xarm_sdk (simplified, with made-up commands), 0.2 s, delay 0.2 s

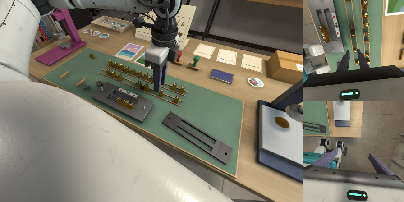R 270 -336 1039, 0 0 -100, 0 -100 0, 128. L 420 209 840, -1 1 -100, 99 12 -1, 30. Base. Head 35 53. Camera 131 43 1178, 49 35 -80, 58 -82 0
right.set_servo_cartesian([270.2, -336.1, 1039.3, 179.9, 0.0, 0.0])
right.set_gripper_position(850)
left.set_servo_cartesian([419.7, 209.2, 839.9, -179.5, -0.5, 97.0])
left.set_gripper_position(200)
base.move(0.0, 0.0, 0.0)
head.move(35.1, 53.0)

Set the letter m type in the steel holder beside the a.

right.set_servo_cartesian([270.2, -336.2, 1039.1, 180.0, 0.0, 0.0])
left.set_servo_cartesian([483.9, 155.8, 836.3, -180.0, -0.1, 97.0])
base.move(-0.1, 0.0, 0.0)
